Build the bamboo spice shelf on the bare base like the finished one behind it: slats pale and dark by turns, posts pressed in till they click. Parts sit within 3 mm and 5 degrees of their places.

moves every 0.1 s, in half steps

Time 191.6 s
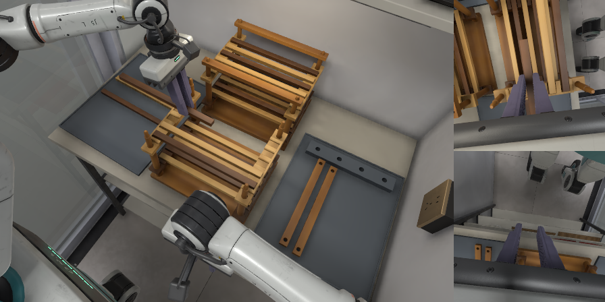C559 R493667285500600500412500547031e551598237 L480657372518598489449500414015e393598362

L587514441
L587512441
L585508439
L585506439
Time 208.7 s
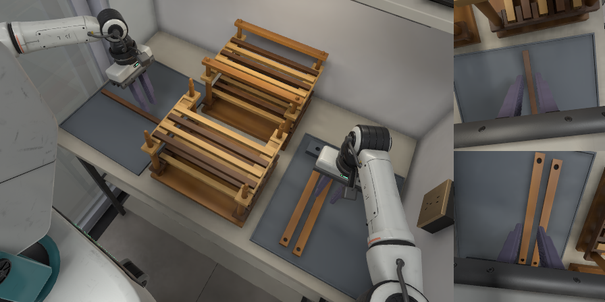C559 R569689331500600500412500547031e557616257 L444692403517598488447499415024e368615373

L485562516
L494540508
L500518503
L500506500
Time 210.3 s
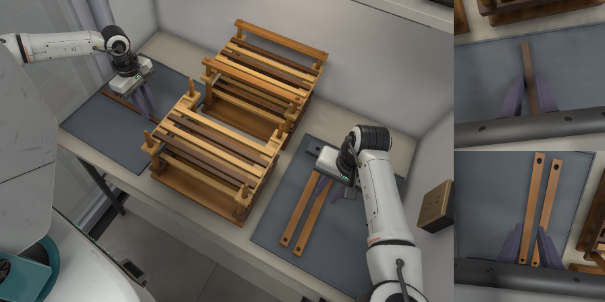C559 R569689331500600500412500547031e557616257 L443702404517598489448500414024e369620374

L500526500
L497522500
L499518501
L500512500
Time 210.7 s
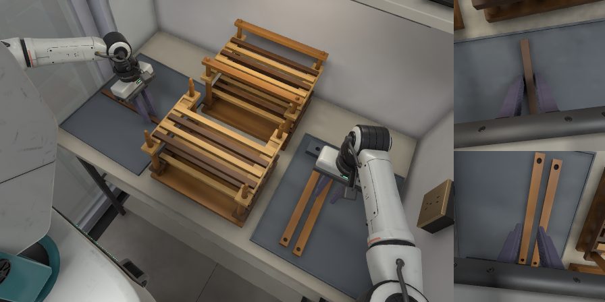C559 R569689331500600500412500547031e557616257 L443708404518598489449500414024e369622374

hold
hold
L500500500500500500476
hold
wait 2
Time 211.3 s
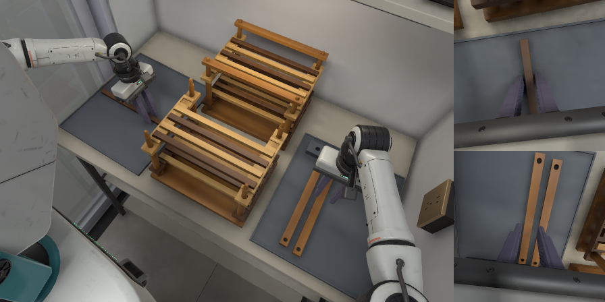C559 R569689331500600500412500547031e557616257 L443708404518598489449500414020e369622374

hold
hold
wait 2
L500480500e497486500
L500460500e494478500
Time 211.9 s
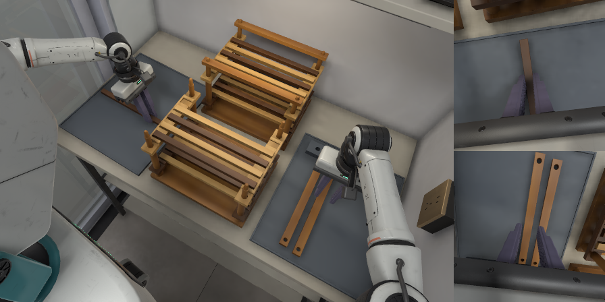C559 R569689331500600500412500547031e557616257 L443706404518598489449500414015e369621374

L499444501e489478497
L499432501e488474495
L497414503500498500500
L497402500
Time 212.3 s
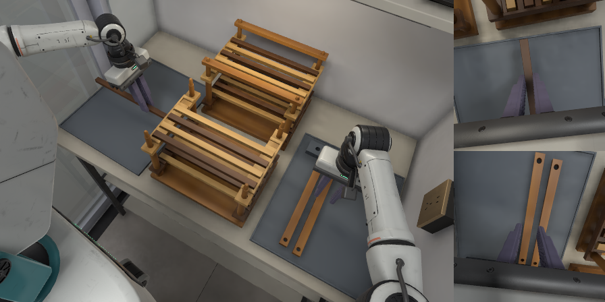C559 R569689331500600500412500547031e557616257 L443691404518598490449500414015e366615373

L503396495
L512396489499498501500
L528402480
L543412473e530458500
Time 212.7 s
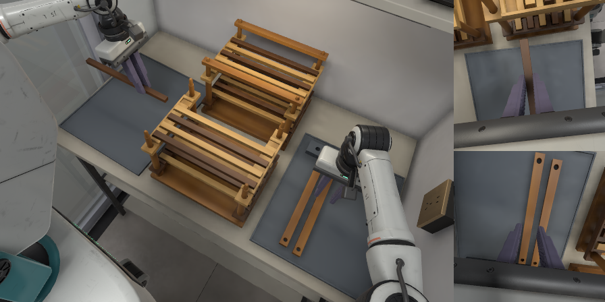C559 R569689331500600500412500547031e557616257 L444671403518598490451500413015e368608373

L560430462500500500500
L575446454
L586464449
L591480448
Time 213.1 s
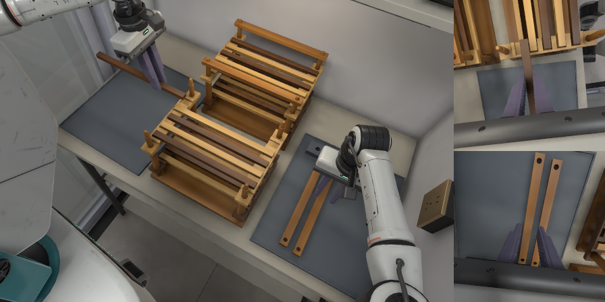C559 R569689331500600500412500547031e557616257 L461656392518598490451500413015e379601373

L593490448
L592496450
L593500451e580486490
L595504453
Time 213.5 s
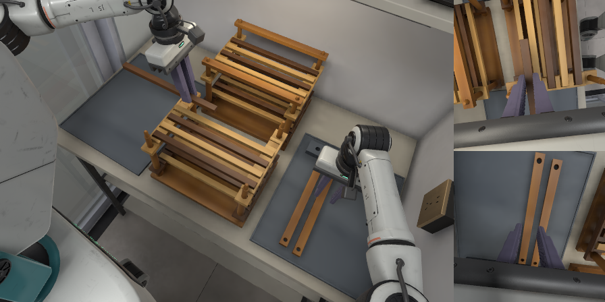C559 R569689331500600500412500547031e557616257 L482655381518598489451499413015e397598372

L595506453
L595508453
L596508454
L596510457
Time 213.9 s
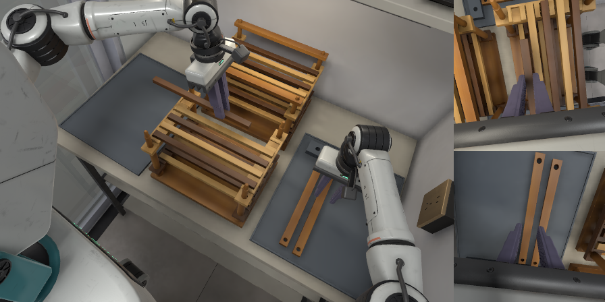C559 R569689331500600500412500547031e557616257 L500656372518598489451499413015e417598367

L591512461
L581514465
L558516475
L535518488
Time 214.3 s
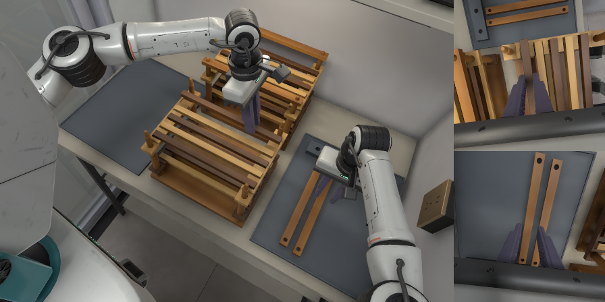C559 R569689331500600500412500547031e557616257 L520660363518598489451499413015e434601358

L514510498
L503502500
hold
hold
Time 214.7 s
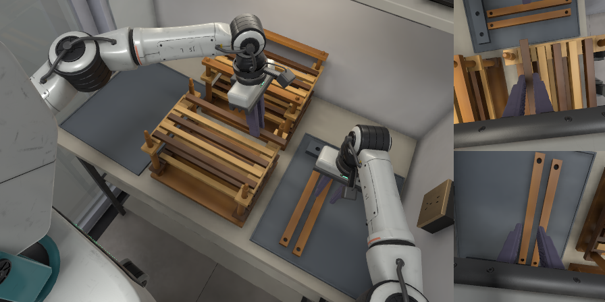C559 R569689331500600500412500547031e557616257 L522661363518598490451500413015e436602357

L487508506501498501500
L474516513501498504500
L477520510501500504500
L490520504501500504500
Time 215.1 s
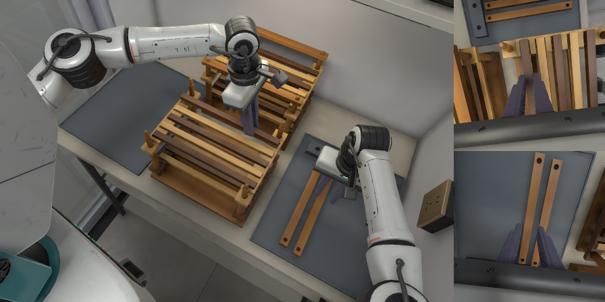C559 R569689331500600500412500547031e557616257 L519663364517598490452500412015e433602359

L501514499
L507506496
L504504496500500497500
L501506499497500494500
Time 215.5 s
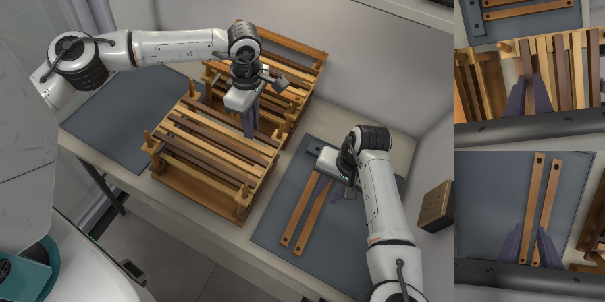C559 R569689331500600500412500547031e557616257 L519666364516598491452500412015e434603359

hold
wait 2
L500500500500500500500
hold
L500500500500500500510
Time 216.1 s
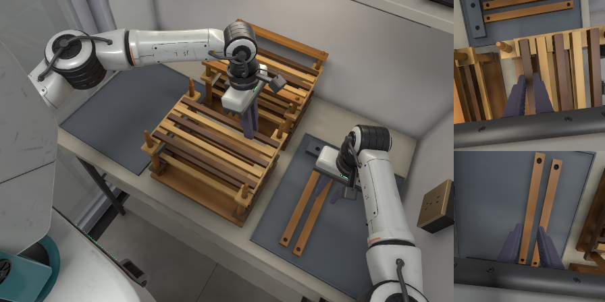C559 R569689331500600500412500547031e557616257 L519666364518598490452500413015e432604360

L500500500500500500509
hold
hold
hold
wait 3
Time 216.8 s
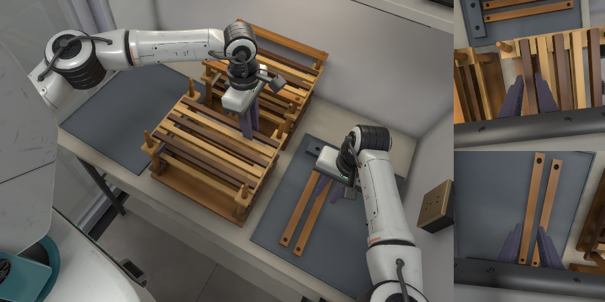C559 R569689331500600500412500547031e557616257 L519666364518598490452500413024e432604360

R497512521506500497500 L494478500
R495524545512500495500 L483460505
R492534563518502490500 L448462514503500503500
R492538572522502486500 L415476522503500506500e424470536
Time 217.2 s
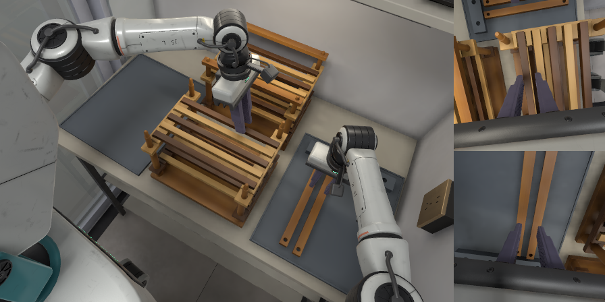C559 R567695342506599510412500548031e556618260 L511660366517598491452501413024e427600362

R493534558519500488500 L398484530503500506500
R497524535513500494500 L395488533503500506521
R501516516 L396494534501500507500
R501506504504500499500 L397498538501500507500
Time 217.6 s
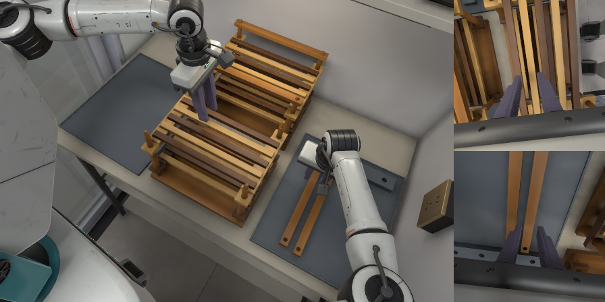C559 R567699349510598518412500548031e555621263 L488658373513599493452500412042e407596370

R500500500 L398502546501500507500
R499498499500500500500 L400506550503500506500
L406516554503500506500e426506507
R500500500 L415526561501500507500e439510504
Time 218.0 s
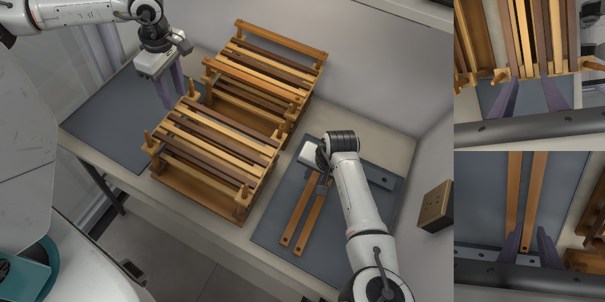C559 R566699349510598519412500548031e555621262 L469659383510599495452500412045e389598373

L421536565502500509500e449518503
L426546567504500507500e455524503
L430552566503500506500e463528504
L434556564503500506500e466526501
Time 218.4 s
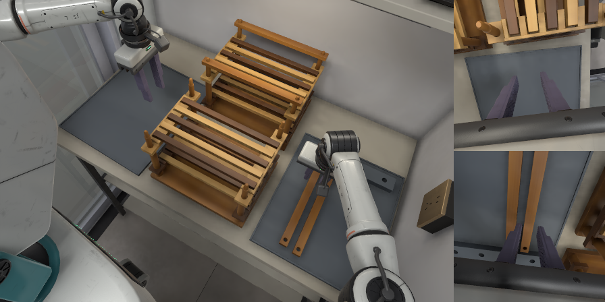C559 R567699349510598519412500548031e555621262 L451670399505600497452499412045e378603374

L436562563505500506500e472526501
L437564562505500506500e477526502
L439560558503500506500e482524500
L446556551503500503500
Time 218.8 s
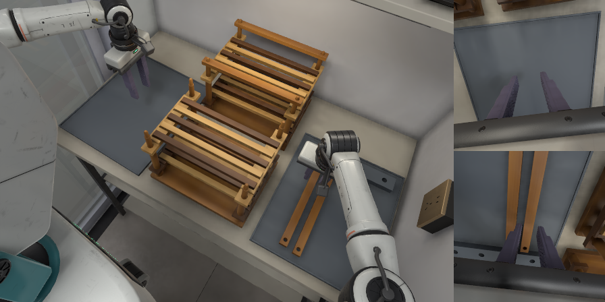C559 R567699349510598519412500548031e555621262 L437684412501600499452499413045e373608374

L460542539503500503500
L473526524
L488512511
hold
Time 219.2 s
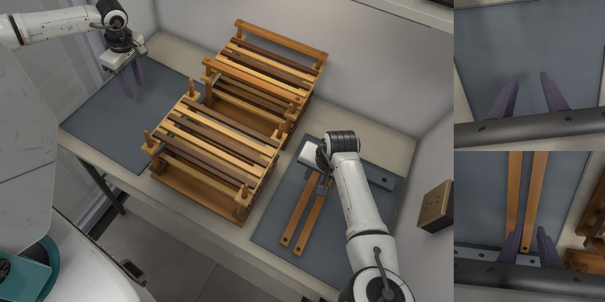C559 R567699349510598519412500548031e555621262 L432689417500600500452500413045e371611374

hold
hold
R501514501
R501528501
R500532500
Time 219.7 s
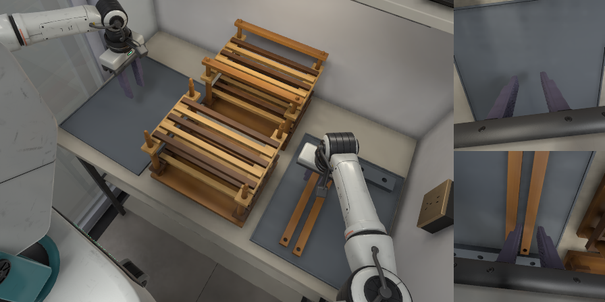C559 R567702349510598518412500548031e555623262 L432689417500600500452500412045e371611374

R500526500
R500522500 L500500500
R500520500
R501512501
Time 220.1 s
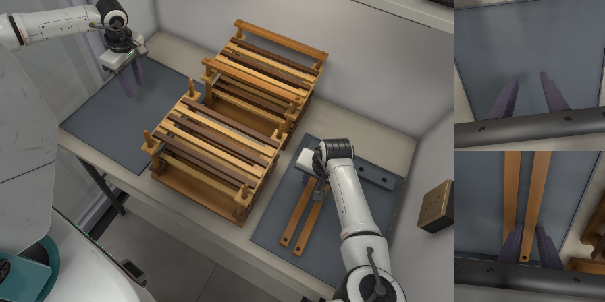C559 R567708349510598518412500548031e554625263 L432689417500600500452500412045e371611374

hold
hold
R499500499500500500469
hold
R500500500
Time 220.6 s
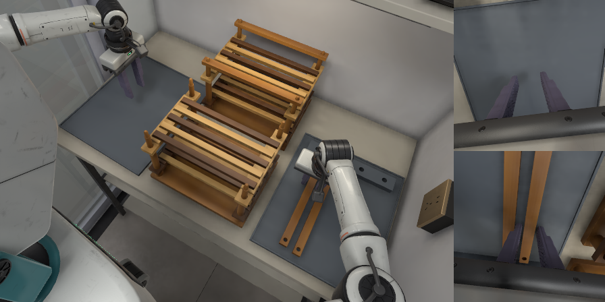C559 R567708349510598519412500548031e554626263 L432689417500600500452500412045e371611374

hold
hold
hold
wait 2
R500480500
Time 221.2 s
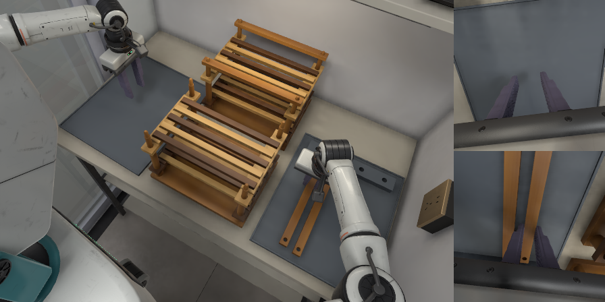C559 R567708349510598519412500548021e554626263 L432689417500600500452500412045e371611374

R501460499500502500500
R506440500500512500500
R506430500499522501500
R510416502500530500500
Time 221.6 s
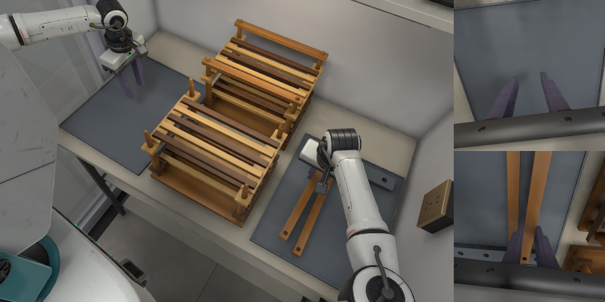C559 R568696349511598518417500555021e555620262 L432689417500600500452500412045e371611374

R513406502500534500500
R511402503500536500500
R510402505497538500500
R504402502497538500500
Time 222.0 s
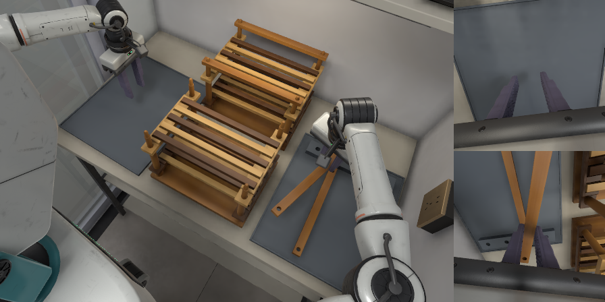C559 R570675349516598514435500576021e553610265 L432689417500600500452500412045e371611374

R494402500500538500500
R479406497500536500500
R462412494500536500500
R440428490500538500500e480452507
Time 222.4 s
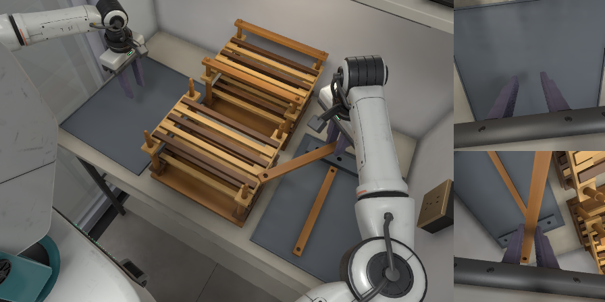C559 R566654349519598509459499591021e548600269 L432689417500600500452500412045e371611374

R424444485500538500500
R415462483497536500500
R408476481499536501500
R405486481499538501500
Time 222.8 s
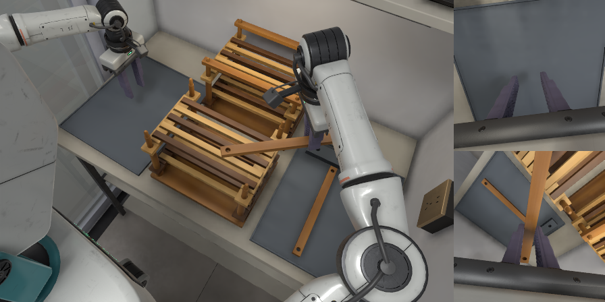C559 R547645345521598503487500599021e545592270 L432689417500600500452500412045e371611374

R402492481499538501500
R402500481500538500500
R401502479501538501500e472468514
R402506478500538503500e468466515
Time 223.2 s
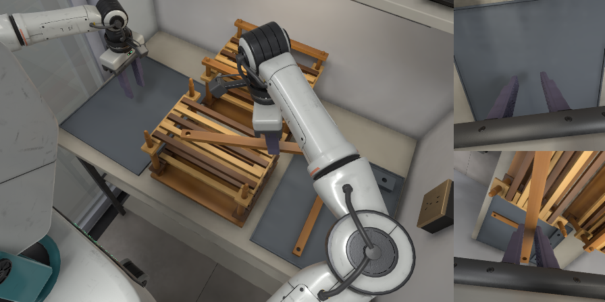C559 R526644341522598497515499599021e539588273 L432689417500600500452500412045e371611374

R403508479499538501500e465476521
R406510482499536501500e459470520
R413510484500534503500e461472516
R434510487501526501500
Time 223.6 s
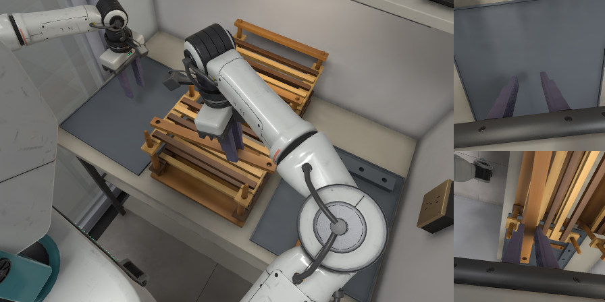C559 R507646337520598492539500592021e531581278 L432689417500600500452500412045e371611374

R459510491500516500500e481490509
R482506495499508501500e489490502
R494502500
hold
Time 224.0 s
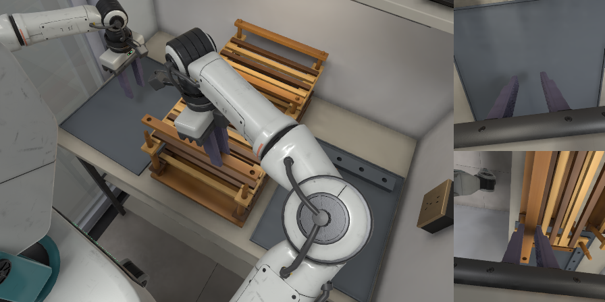C559 R499648335519598490549500587021e528579279 L432689417500600500452500412045e371611374

hold
R494502487
R486504475
R487506479
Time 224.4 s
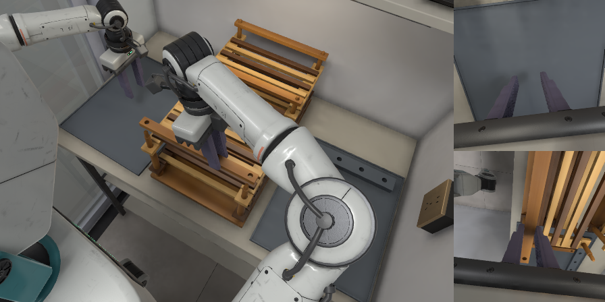C559 R498648333519598490548500587021e528579278 L432689417500600500452500412045e371611374

R492508488
R499512496
R501514499
R500514500
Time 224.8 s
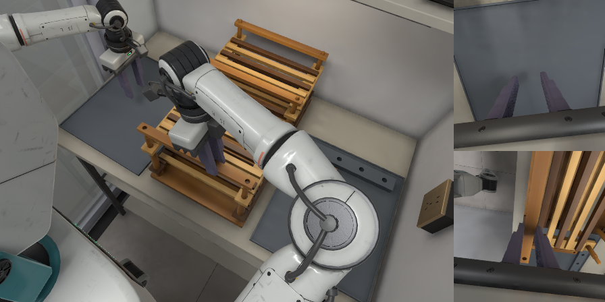C559 R497651331519598490548500587021e529579278 L432689417500600500452500412045e371611374

R500516500
R500518500
R500516500
R500514500501500501500
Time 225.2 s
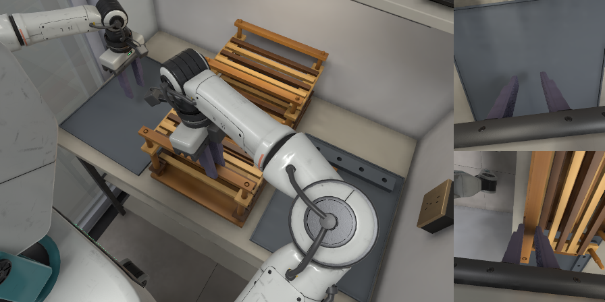C559 R497654331519598489549500587021e530581278 L432689417500600500452500412045e371611374

R500514500
hold
hold
R500502500500500500510
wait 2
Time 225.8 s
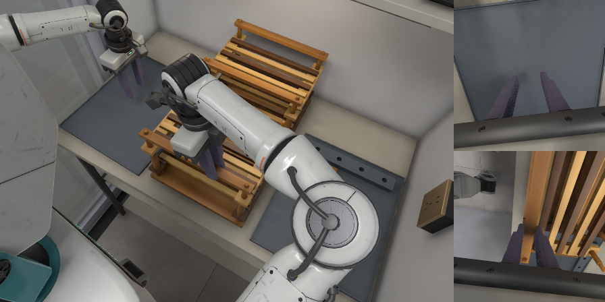C559 R497656331518598490549500587021e530582278 L432689417500600500452500412045e371611374

hold
hold
hold
hold
hold
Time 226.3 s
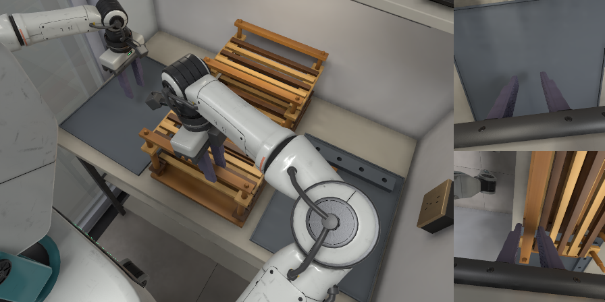C559 R497656331518598490549500587031e530582278 L432689417500600500452500412045e371611374

R501476501500498500500
R508458503500492500500
R533462510501482499500
R561478517500470500500
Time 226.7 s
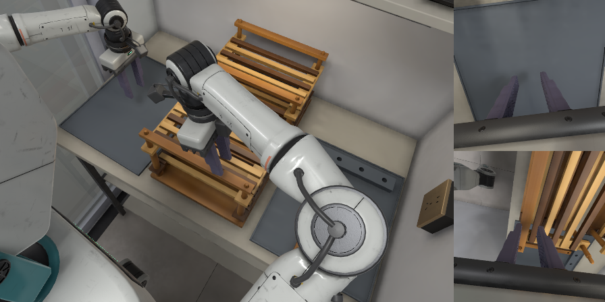C559 R500650332519598492542499591031e531580276 L432689417500600500452500412045e371611374

R575494521500466500500
R575508521500464500500
R574516520500464500500
R573522518501466499500
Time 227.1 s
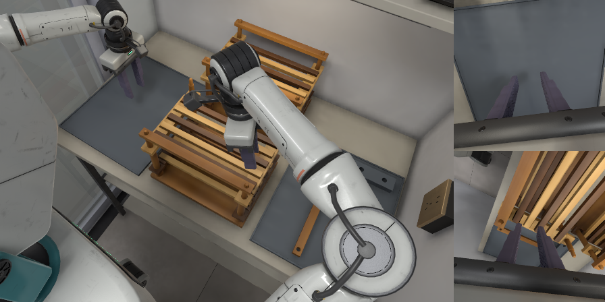C559 R519651337520598498513500599031e538584272 L432689417500600500452500412045e371611374

R573528515500466497500
R571532514500464497500
R567538512500464500500
R566540511500464500500
